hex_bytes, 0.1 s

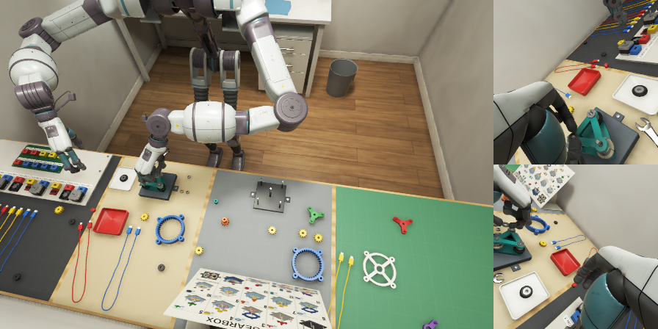R -686 810 548, 0 100 0, 31 1 -95, 84, tips 21 6 153, 30 110 154, 6 110 155. L -400 886 497, 1 100 0, 55 -1 84, 5, tips 24 -39 134, 27 -73 136, 9 -56 78. Base. Camera 984, -4 85 52, 100 4 0

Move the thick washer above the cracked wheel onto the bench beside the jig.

8008008008008008004BB8008008008008008008008008007707D08047FF7F78DBFFF800800800800800800800800800800800800
